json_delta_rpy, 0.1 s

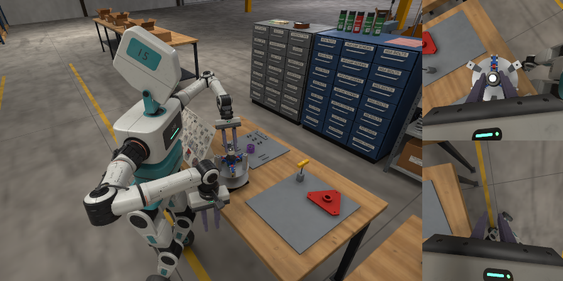R 399 -328 1028, 0 0 -100, -86 -50 0, 30. L 376 172 1009, 19 -38 -90, -90 -44 -1, 39. Base. Camera 579 -878 1789, -24 80 -56, 97 25 -5

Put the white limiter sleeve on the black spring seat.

{"left": {"position": {"x": -0.4, "y": -0.1, "z": -8.6}, "grip": 0.22}}
